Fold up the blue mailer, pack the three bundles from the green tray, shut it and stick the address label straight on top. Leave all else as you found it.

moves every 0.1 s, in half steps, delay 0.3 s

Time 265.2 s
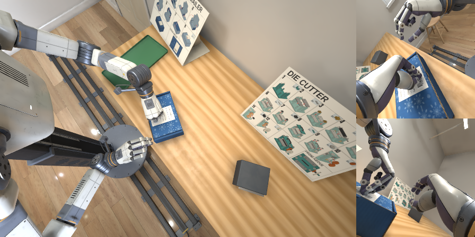C572 R456662275588537529535407513021t515529624i524565625m506565625r490540566l479539560e387632185 L457676307500600499470501595000t515457623i525451625m505451625r490459560l478459555e385641375

R508490479t500494500i500505500m500505500 L500464504t500502500i500498500m499496501r500500502l501501501
R509488471 L499450510t500507501i500493501m500492501r500501504l500500502
R509488471t500494500i500505500m500506500 L494452521500498500500t500510501i501492500m500491500r500501505l500500502
R507488471m500504500 L487462537500496500500t500512501i500488500m501489500r500501504l500500502
R508486473t500495500i500505500m500505500 L484470550500496500500t500507501i499493500m501494500r500500502
R508488473 L485476554500494500500t500506500i499493500m501494500r500500501l500500501
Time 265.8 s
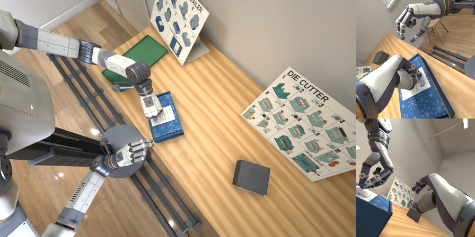C572 R458661271588537529535407513029t515525624i524569625m506569625r490540566l479539560e388629182 L457671308500600500470500595000t515459623i525448626m505447626r490459562l478460556e386640376

R510488473t500495500i500505500m500505500 L485478554500494500500t500506500i499494500m500494500l500500501
R509488471 L485478554500494500500t500505500m500495500
R507488471t500495500i500505500m500505500 L485478554500494502500t500505501i500495500m500495500
R508488473 L483478554500494502500i500496500m501497500l501501501
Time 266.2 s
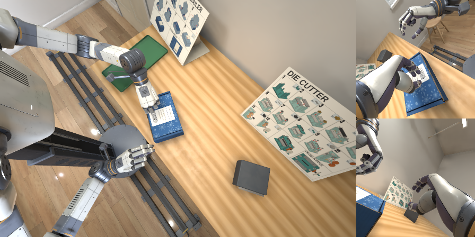C572 R459658266588537529535407513040t515520624i524574625m506574625r490540566l479539560e390624177 L454664317500600500467500594017t515469624i524438626m506437626r490460566l478460558e383639383

R508488475 L483476554500494500500t500505501i500495500m501495500
R507492483 L483476554500494500500
L485478552t500504500i500496500m500496500
L485478554500494500500t500504500i500496500m500497500
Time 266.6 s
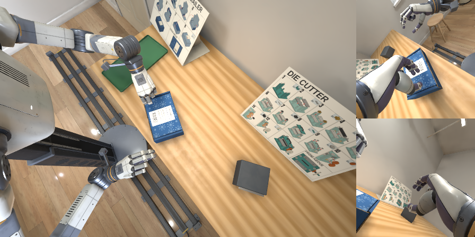C572 R461656260588537529535407513050t515515624i524579625m506579625r490540566l479539560e392619173 L451659328500600500463500593029t515475624i524431626m506431626r490460566l478460559e378637390

L485478554500494500500t500504500i500496500m500497500
L483478554500494502500t500504500i500496500m500496500
L483476554500494502500t500504500i500496500m500496500
L485476554500494500500t500505500i500496500m500495500
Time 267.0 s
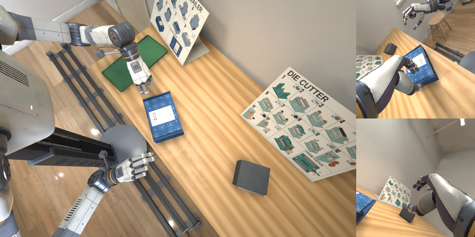C572 R462655258588537529535407513051t515514624i524580625m506580625r490540566l479539560e393617172 L447654339500600500460501591038t515480625i524426626m507426626r490460566l479461559e373635397

L487480551500494500500
L489486533
L495494512
hold
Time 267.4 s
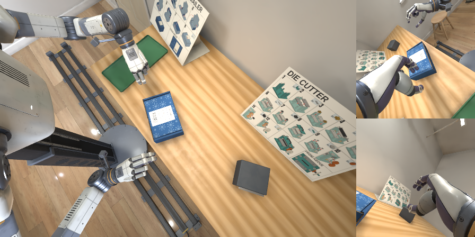C572 R462655258588537529535407513051t515514624i524580625m506580625r490540566l479539560e393617172 L444650349500600499455501590048t514485625i524422626m507422626r490460566l479461559e367632403

hold
hold
hold
hold
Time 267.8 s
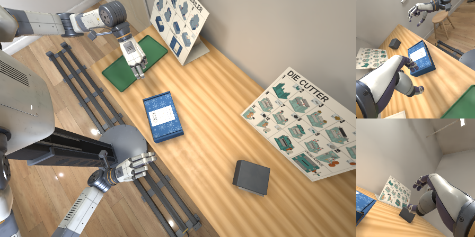C572 R462655258588537529535407513051t515514624i524580625m506580625r490540566l479539560e393617172 L443648354500600499454501589052t514487625i524420626m507420626r490460566l479461559e365630405

R498500500
R498500500
hold
hold
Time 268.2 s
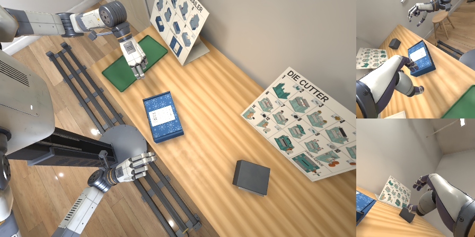C572 R462655258588537529535407513051t515514624i524580625m506580625r490540566l479539560e393617172 L443648354500600499454500589052t514487625i524420626m507420626r490460566l479461559e365630405

hold
hold
hold
hold
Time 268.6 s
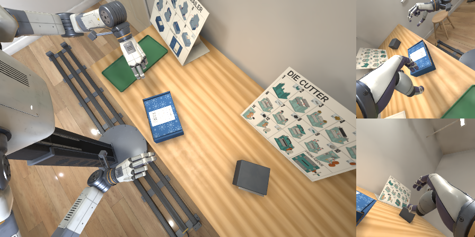C572 R461655258588537529535407513051t515514624i524580625m506580625r490540566l479539560e393617172 L443648354500600499454500589052t514487625i524420626m507420626r490460566l479461559e365630405

hold
hold
hold
hold
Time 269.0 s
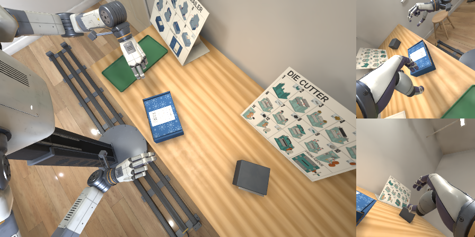C572 R461655258588537529535407513051t515514624i524580625m506580625r490540566l479539560e393617172 L443648354500600499454500589052t514487625i524420626m507420626r490460566l479461559e365630405

done
